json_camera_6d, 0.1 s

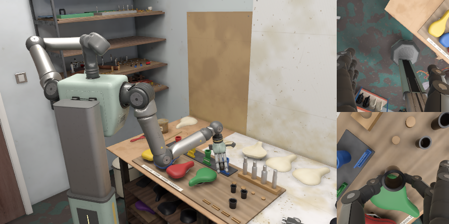R 312 306 1705, 18 93 31, -9 33 -94, 28, tips 0 -22 145, 23 87 141, 0 23 146, -23 80 145. L -489 -155 1898, 5 93 36, 95 6 -29, 126, tips 0 76 145, 23 -74 147, 0 -74 147, -23 -74 147. Base. Camera 1059, -5 -93 -36
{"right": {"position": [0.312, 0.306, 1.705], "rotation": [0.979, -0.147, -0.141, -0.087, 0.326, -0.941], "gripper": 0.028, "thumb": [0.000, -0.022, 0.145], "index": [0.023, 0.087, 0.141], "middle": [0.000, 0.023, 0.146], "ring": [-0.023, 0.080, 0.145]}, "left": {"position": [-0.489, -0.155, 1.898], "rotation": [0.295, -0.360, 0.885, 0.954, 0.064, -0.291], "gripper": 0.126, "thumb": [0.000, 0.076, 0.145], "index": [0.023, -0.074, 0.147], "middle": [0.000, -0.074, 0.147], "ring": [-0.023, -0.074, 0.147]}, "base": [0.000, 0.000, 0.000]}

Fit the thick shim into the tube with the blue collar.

{"right": {"position": [0.328, 0.284, 1.749], "rotation": [0.979, -0.150, -0.135, -0.079, 0.327, -0.942], "gripper": 0.013, "thumb": [0.000, 0.005, 0.132], "index": [0.023, 0.089, 0.140], "middle": [0.000, -0.018, 0.124], "ring": [-0.023, 0.079, 0.145]}, "left": {"position": [-0.489, -0.155, 1.897], "rotation": [0.294, -0.361, 0.885, 0.954, 0.064, -0.291], "gripper": 0.126, "thumb": [0.000, 0.076, 0.145], "index": [0.023, -0.074, 0.147], "middle": [0.000, -0.074, 0.147], "ring": [-0.023, -0.074, 0.147]}, "base": [0.000, 0.000, 0.000]}
